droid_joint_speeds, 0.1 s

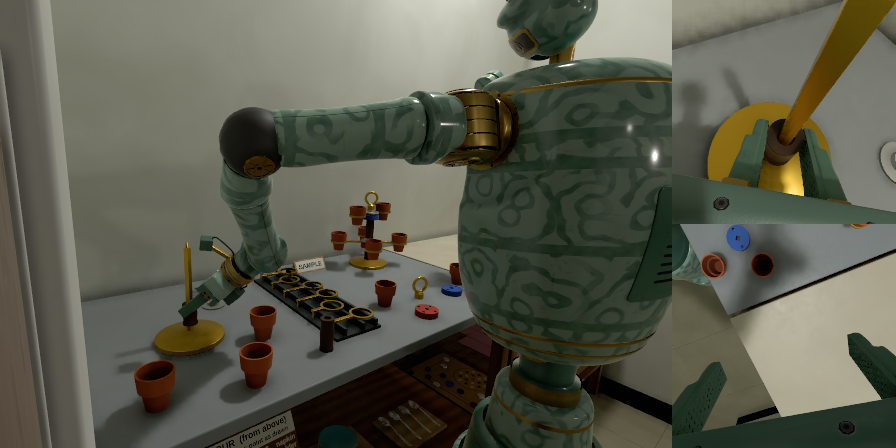R joints 127 55 -99 100 -116 128 -90, 453 -297 410, 1 0 -100, 100 0 1, 110. L joints 83 80 -123 103 32 -70 -36, 416 596 73, 45 62 -64, 81 -58 1, 29. Torso joints 347. Base. Camera -361 701 408, 85 -49 -20, -49 -87 4

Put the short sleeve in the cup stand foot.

[0.00, -0.01, 0.00, -0.01, 0.00, 0.00, 0.00, 0.00, -0.11, -0.12, -0.02, -0.13, -0.08, 0.06, 0.13, 1.00, 0.000, 0.000, 0.000, 0.00]
